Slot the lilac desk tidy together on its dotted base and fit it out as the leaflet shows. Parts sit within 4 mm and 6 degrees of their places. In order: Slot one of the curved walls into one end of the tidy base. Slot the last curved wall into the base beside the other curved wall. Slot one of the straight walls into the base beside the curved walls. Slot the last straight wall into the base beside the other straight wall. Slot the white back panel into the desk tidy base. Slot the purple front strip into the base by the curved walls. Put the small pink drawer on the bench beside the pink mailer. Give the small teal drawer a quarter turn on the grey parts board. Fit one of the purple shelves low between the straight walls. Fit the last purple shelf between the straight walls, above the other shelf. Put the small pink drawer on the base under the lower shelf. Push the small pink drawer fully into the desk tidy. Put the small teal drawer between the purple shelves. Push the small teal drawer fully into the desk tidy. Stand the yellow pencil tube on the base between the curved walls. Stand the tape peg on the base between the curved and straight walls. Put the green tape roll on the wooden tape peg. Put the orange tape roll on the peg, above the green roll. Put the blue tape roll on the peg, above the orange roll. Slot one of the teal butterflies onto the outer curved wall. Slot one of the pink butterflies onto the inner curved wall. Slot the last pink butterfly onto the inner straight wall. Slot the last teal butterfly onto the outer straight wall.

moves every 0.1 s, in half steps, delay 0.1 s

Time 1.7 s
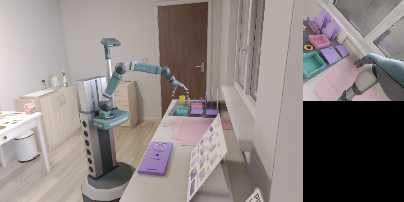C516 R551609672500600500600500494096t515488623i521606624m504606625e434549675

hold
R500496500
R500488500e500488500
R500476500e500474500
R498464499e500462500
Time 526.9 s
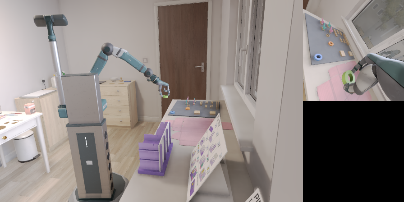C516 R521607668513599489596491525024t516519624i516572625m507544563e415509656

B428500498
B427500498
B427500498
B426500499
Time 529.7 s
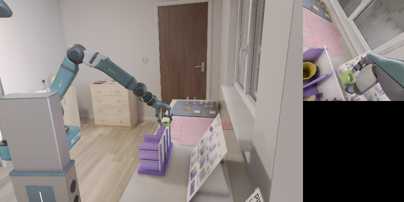C516 R513608524512599489597491523024t516519624i516572625m507544563e407509514

R436544511503500507500
R455556508
R480564503
R494570501
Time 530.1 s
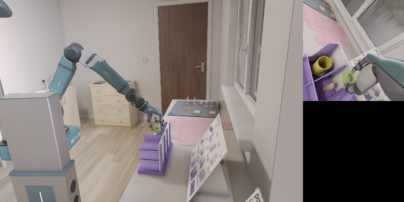C516 R501618525509599490597494523024t516519624i516572625m507544563e405507515

R497568500
R498560499
R500548500
R500528500
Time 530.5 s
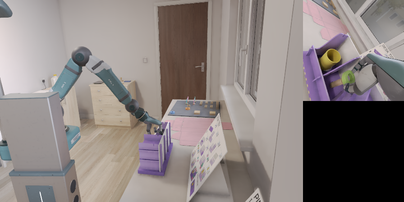C516 R500632526508599490597494523024t516519624i516572625m507544563e413513516

hold
hold
hold
hold
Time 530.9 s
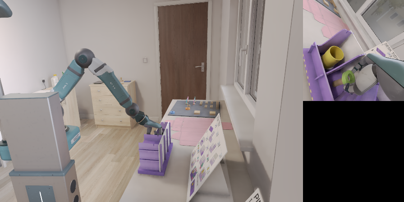C516 R500636526508599490597494523024t516519624i516572625m507544563e416515516

R501504498500502503500
R502508497
R501512498
R500512500
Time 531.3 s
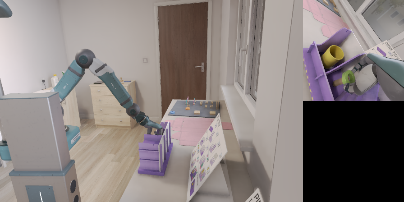C516 R500637525507599490597495522024t516519624i516572625m507544563e416515516

R498508499
hold
R500500500
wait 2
R500506500
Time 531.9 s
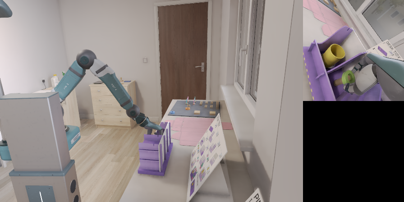C516 R500639525507599490597495522024t516519624i516572625m507544563e418516516

R500514500
R500520500
R500522500
R500520500
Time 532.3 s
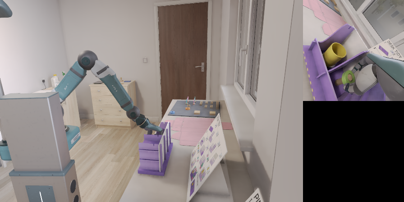C516 R500641525507599490597495522024t516519624i516572625m507544563e419518516

R500520500t500514498
R499514502
R499506502
hold
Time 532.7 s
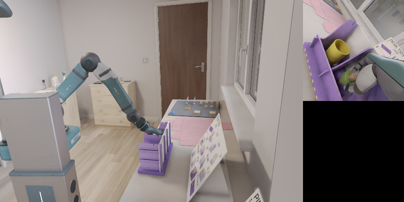C516 R500645525507599490597495522024t515519624i516572625m507544563e422520516

hold
Rt501513497i501487497
Rt500506499i500494499
Rt500499500i500501500
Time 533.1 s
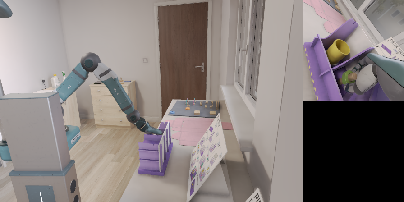C516 R500646525507599490597495522024t515519624i516572625m507544563e422520516

Rt500498500i500503500
Rt500496500i500504500
Rt500495500i500506500m500499503
Rt500497500m500500506
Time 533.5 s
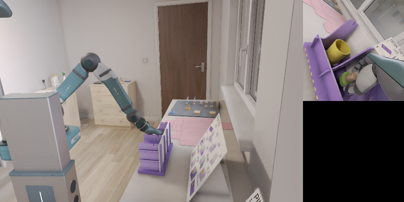C516 R500646525507599490597495522029t515516624i515576625m507544563e422520516

Rt500499500m500500506
Rm500500506
Rm499500505
hold
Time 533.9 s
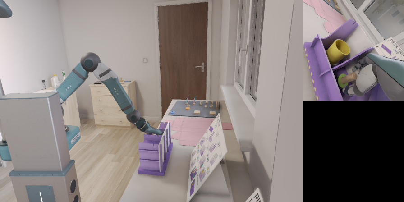C516 R500646525507599490597495522033t515514624i515580625m507544571e422520516

R500486500t500501500m500500502
R500466500
R498446499
R498432499
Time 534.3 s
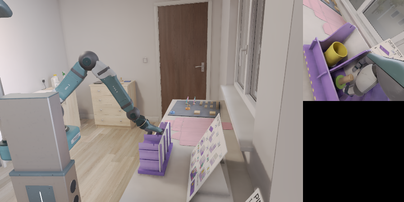C516 R500641525507599490597495522032t515514624i515580625m506544574e420518516

R500424500
R500424500
R500432500
R501444498
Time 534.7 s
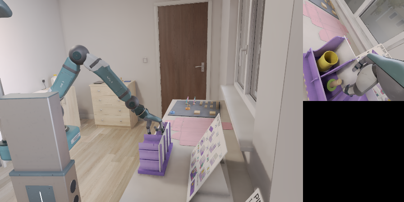C516 R500624525507599490597495522032t515514624i515580625m506544574e409510515

R503464500
R500486500
R500498500
hold
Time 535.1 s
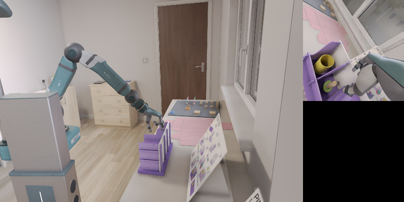C516 R500618525507599490597495522032t515514624i515580625m506544574e404507515

Rt500499500i500501500
R505486503t500497500i500503500
R512464511
R533462526500496500500
R558478546500492497500
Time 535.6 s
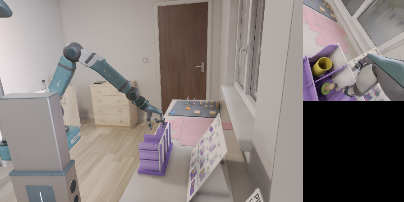C516 R502613527507599490597495523036t515512624i515582625m506544574e403507515

R578494560500490497500
R581500565500488497500
R581500565500488497500
R580500567501490496500
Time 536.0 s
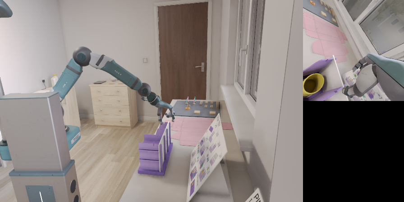C516 R519612539509599490595494530036t515512624i515582625m506544574e412513519

R580506567501490496500
R579516566501490496500
R572536558501492496500
R562558551501494496500
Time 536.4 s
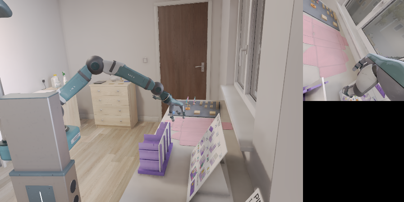C516 R536614553511599491593493537036t515512624i515582625m506544574e425525525

R547578538501496496500
R528592522
R514588512
R504570505
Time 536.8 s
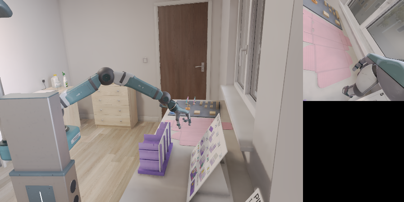C516 R545631559513599491592492539036t515512624i515582625m506544574e436541530

R499544502
hold
hold
R499500502
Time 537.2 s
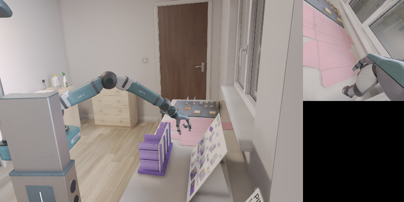C516 R546639560514599491591491539036t515512624i515582625m506544574e439546531

B501500499
B505500499
B511500499
B518500498
B524500498
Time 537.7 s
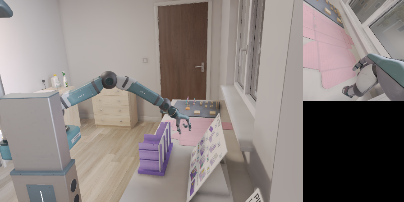C516 R546639562514599492592491539036t515512624i515582625m506544574e439546533

B529500498
B533500497
B538500496
B544500496
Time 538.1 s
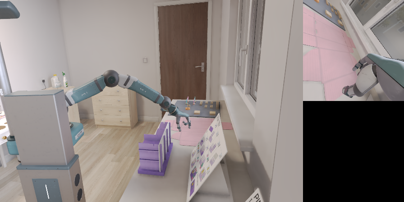C516 R547639573514599491592491539036t515512624i515582625m506544574e440546544

B549500496
R500500503498500499500 B552500495
B556500494
R500500500500500500500 B560500494
